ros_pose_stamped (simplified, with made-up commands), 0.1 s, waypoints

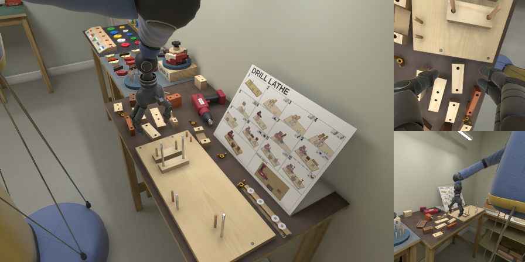R 565 -265 81, 0 0 -100, -100 -5 0, 89, tips 0 -58 177, 15 54 178, -15 54 178. Base. Camera 244 -1098 749, 41 66 -63, 85 -53 0
pose: {position: {x: 0.5645, y: -0.2646, z: 0.0806}, orientation: {x: 0.724, y: -0.690, z: -0.001, w: 0.001}}
gripper: {position: 0.0893}
thumb: {thumb_x: 0.0000, thumb_y: -0.0581, thumb_z: 0.1765}
index: {index_x: 0.0152, index_y: 0.0535, index_z: 0.1781}
middle: {middle_x: -0.0152, middle_y: 0.0538, middle_z: 0.1781}
base: {forward: 0.0000, left: 0.0000, turn_left: 0.000}

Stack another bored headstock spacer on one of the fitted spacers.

pose: {position: {x: 0.5663, y: -0.2520, z: 0.0804}, orientation: {x: 0.726, y: -0.688, z: -0.001, w: 0.001}}
gripper: {position: 0.0836}
thumb: {thumb_x: 0.0000, thumb_y: -0.0561, thumb_z: 0.1765}
index: {index_x: 0.0152, index_y: 0.0499, index_z: 0.1781}
middle: {middle_x: -0.0152, middle_y: 0.0503, middle_z: 0.1782}
base: {forward: 0.0001, left: 0.0001, turn_left: 0.001}
